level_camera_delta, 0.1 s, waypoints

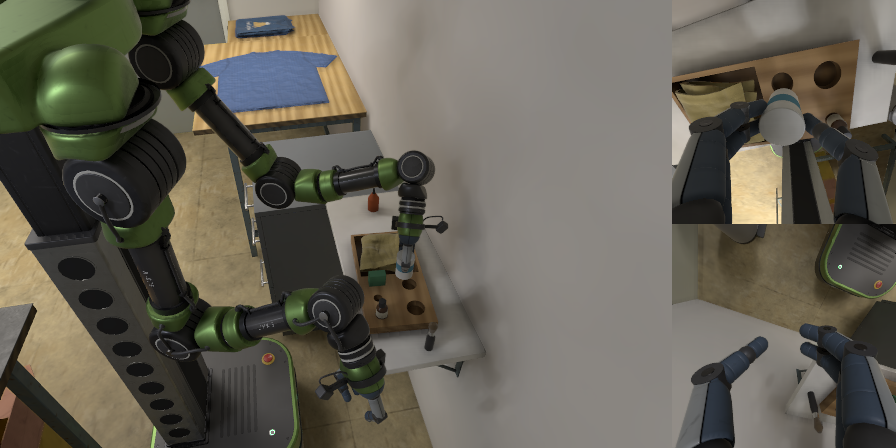R 27 782 373, 0 100 0, -58 0 82, 35, tips 0 -27 145, 12 25 147, -12 25 147. L 154 781 734, 0 100 0, -18 0 -98, 35, tips 0 26 144, 12 -26 146, -12 -26 146. Base. Camera 904, -2 67 74, 100 2 0

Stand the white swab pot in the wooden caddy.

R500500500500499500501t500500500i500500500m500500500 L523515428500525500486t500487496i500511497m500511497 B500500500
